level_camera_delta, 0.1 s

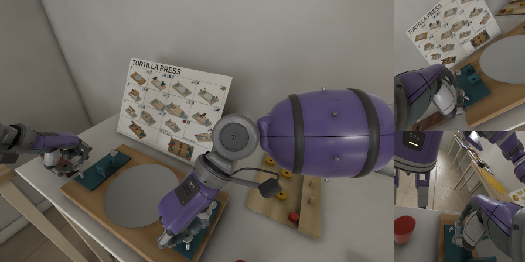R -20 367 157, 0 100 0, -87 0 -49, 7, tips 18 31 107, 18 62 108, 6 44 65, -10 42 58. L -332 372 338, 0 100 0, -47 0 -88, 7, tips 18 -30 107, 18 -61 108, 6 -44 64, -10 -42 58. Base. Camera 445, 0 59 81, 100 0 0

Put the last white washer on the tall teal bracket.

R500507500500496500493t500502498i501496498m500500501r500499501 L500500500500500500493t500498498i501504498m500500500r500501501 B500500500
